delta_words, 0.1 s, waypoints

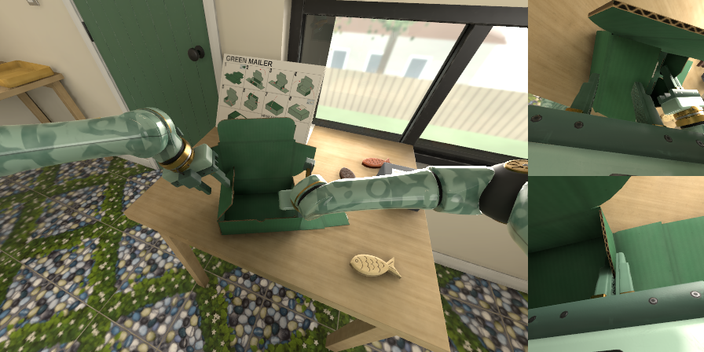R 91 483 371, -4 80 59, 100 -1 7, 2. L -121 384 340, 40 90 19, 91 -42 7, 47. Base. Head 0 46. Camera 505, 0 72 70, 100 0 0

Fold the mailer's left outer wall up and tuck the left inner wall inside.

R down 4 tipaway 0 close 2 L right 11 down 19 away 5 tipaway 5 ccw 2 tipleft 2 open 20 B500500500 E499501
